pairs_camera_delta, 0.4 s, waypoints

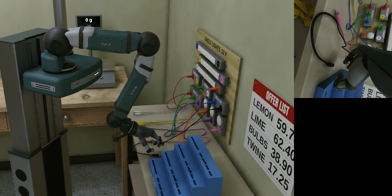R 46 231 1489, 58 79 -17, 63 -31 72, 18, tips 17 24 106, 17 70 107, 6 43 75. Base. Camera 854, 2 -91 -41

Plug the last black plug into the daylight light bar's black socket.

position x=-1 y=+33 z=+13 rotation rx=+0.3 ry=+0.2 rz=+0.3 grip=-1 thumb thumb_x=+0 thumb_y=+0 thumb_z=+0 index index_x=+0 index_y=+0 index_z=+0 middle middle_x=+0 middle_y=+0 middle_z=+1 | base forward=+0 left=+0 turn_left=+0.0
